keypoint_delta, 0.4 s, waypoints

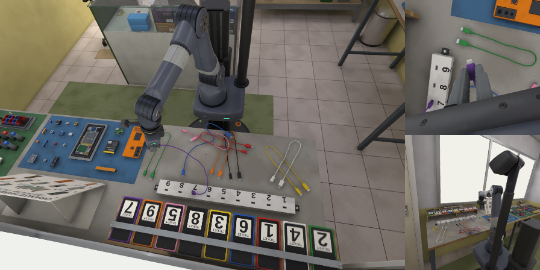R -256 718 414, -22 97 -6, -31 -1 95, 12. Base. Camera 908, -7 84 54, 100 8 0

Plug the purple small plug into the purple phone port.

R454510462523498481512499446 B500500500
